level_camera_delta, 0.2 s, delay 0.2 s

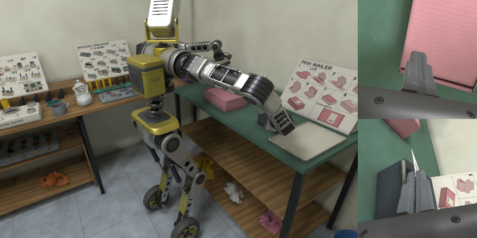R 408 537 994, 1 19 98, 33 -93 18, 0. L 271 490 1423, 26 96 -7, -88 21 -43, 0. Base. Camera 642, -3 48 87, 100 6 0

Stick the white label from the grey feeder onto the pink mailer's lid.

R488450535500500500500 L500500500 B500500500
